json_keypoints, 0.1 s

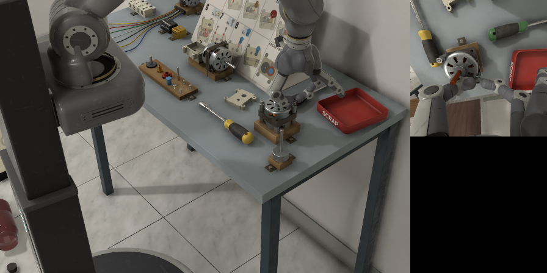R 577 -59 99, 0 0 -100, 100 -10 0, 8, tips 0 -17 158, 30 122 159, 0 14 160, -30 122 159. Camera -217 -1133 1046, 34 70 -62, 88 -47 -4
{"arm": {"points": [576.6, -58.9, 219.2, 562.6, -57.6, 99.2, 590.5, -60.3, 99.2], "thumb": [0.0, -17.3, 158.2], "index": [30.3, 121.9, 159.5], "middle": [0.0, 14.0, 159.9], "ring": [-30.3, 122.0, 158.8]}}

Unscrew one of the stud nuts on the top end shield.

{"arm": {"points": [576.7, -58.8, 219.1, 563.5, -57.8, 99.1, 589.8, -59.7, 99.1], "thumb": [0.0, -15.3, 157.2], "index": [30.3, 124.8, 156.5], "middle": [0.0, 13.6, 159.8], "ring": [-30.3, 125.0, 156.8]}}
